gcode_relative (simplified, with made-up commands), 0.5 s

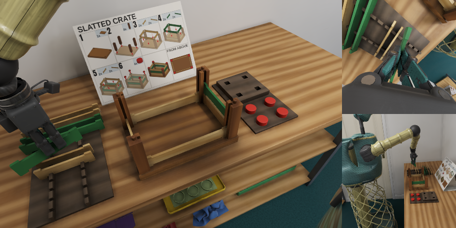R 668 230 959, 1 0 -100, -100 -8 -1, 6. Base. Camera 213 162 1361, 60 -37 -71, -60 -79 -9

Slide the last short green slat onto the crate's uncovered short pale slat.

G91 G1 X-3.8 Y-39.0 Z47.8 A0.3 B-0.2 C20.5 S0.2
